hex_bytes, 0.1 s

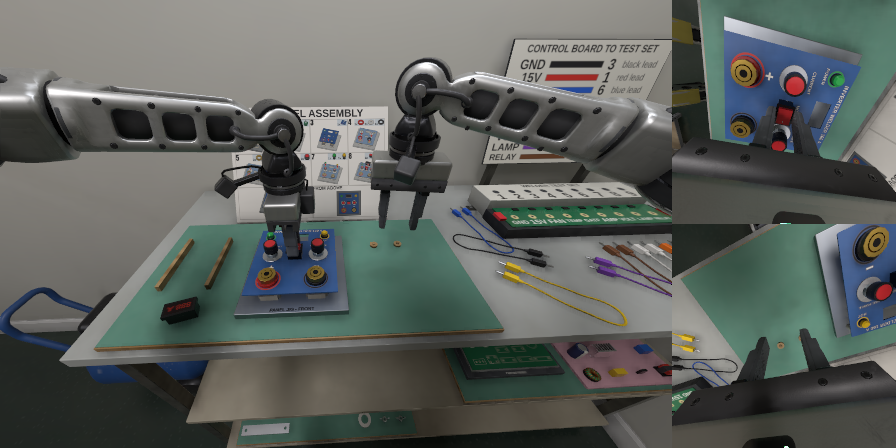R 112 241 328, 1 100 0, -99 1 11, 44. L -80 285 316, 0 100 0, -4 0 100, 24. Base. Camera 375, 0 60 80, 100 0 0

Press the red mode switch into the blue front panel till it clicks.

8008008008008008009A180080181C800800800DDD800800800
